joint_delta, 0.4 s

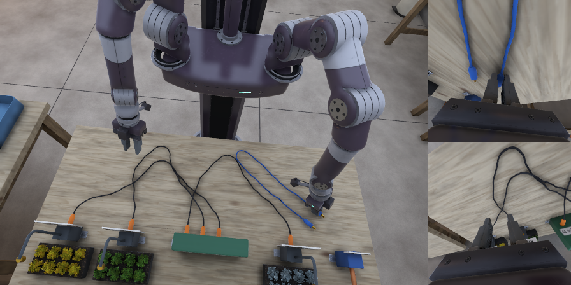R joints 27 -18 92 92 -42 -7 28, 329 -300 156, 34 -7 -94, 20 98 0, 34. L joints 24 49 55 64 49 -14 -23, 443 407 26, 25 31 -92, -78 62 0, 14. Torso joints 883. Base. Camera 646 -4 891, -45 -1 -89, -10 99 4

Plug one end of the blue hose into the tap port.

R499499500500501501500500 L579381622373279652456486 B500500500
